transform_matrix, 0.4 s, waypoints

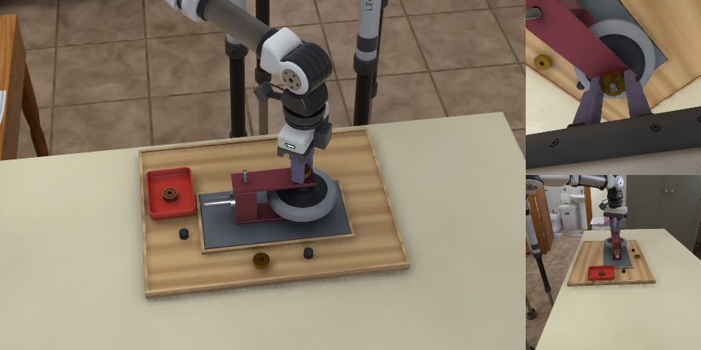R 722 112 130, 0 0 -100, -98 22 0, 27. Base. Camera 1763 281 1227, -67 -15 -73, -21 98 -1
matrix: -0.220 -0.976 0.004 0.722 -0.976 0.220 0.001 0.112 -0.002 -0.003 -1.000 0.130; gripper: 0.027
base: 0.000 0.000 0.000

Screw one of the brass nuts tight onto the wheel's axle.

matrix: -0.223 -0.975 0.008 0.723 -0.975 0.223 -0.001 0.110 -0.001 -0.008 -1.000 0.130; gripper: 0.042
base: -0.001 0.000 0.000
